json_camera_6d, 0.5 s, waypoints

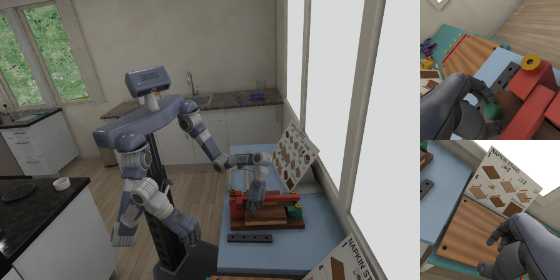R -68 343 802, 13 89 43, 94 3 -34, 18, tips 15 24 125, 16 69 125, 7 44 74, -10 40 66, -22 39 59. L 205 323 1101, 13 89 44, 45 -44 77, 28, tips 16 -26 125, 24 -69 125, 7 -68 125, -10 -40 60, -22 -40 55. Base. Camera 887, -13 -89 -43
{"right": {"position": [-0.068, 0.343, 0.802], "rotation": [0.314, -0.449, 0.837, 0.941, 0.027, -0.339], "gripper": 0.018, "thumb": [0.015, 0.024, 0.125], "index": [0.016, 0.069, 0.125], "middle": [0.007, 0.044, 0.074], "ring": [-0.010, 0.040, 0.066], "little": [-0.022, 0.039, 0.059]}, "left": {"position": [0.205, 0.323, 1.101], "rotation": [-0.882, -0.097, 0.460, 0.453, -0.444, 0.774], "gripper": 0.028, "thumb": [0.016, -0.026, 0.125], "index": [0.024, -0.069, 0.125], "middle": [0.007, -0.068, 0.125], "ring": [-0.010, -0.040, 0.060], "little": [-0.022, -0.040, 0.055]}, "base": [0.000, 0.000, 0.000]}

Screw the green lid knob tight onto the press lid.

{"right": {"position": [-0.068, 0.344, 0.801], "rotation": [0.315, -0.449, 0.837, 0.940, 0.028, -0.339], "gripper": 0.018, "thumb": [0.015, 0.023, 0.125], "index": [0.016, 0.069, 0.125], "middle": [0.007, 0.044, 0.074], "ring": [-0.010, 0.040, 0.066], "little": [-0.021, 0.039, 0.059]}, "left": {"position": [0.202, 0.323, 1.099], "rotation": [-0.796, 0.351, -0.493, -0.592, -0.285, 0.754], "gripper": 0.019, "thumb": [0.015, -0.031, 0.125], "index": [0.024, -0.064, 0.125], "middle": [0.007, -0.064, 0.126], "ring": [-0.010, -0.040, 0.066], "little": [-0.022, -0.039, 0.059]}, "base": [0.000, 0.000, 0.000]}
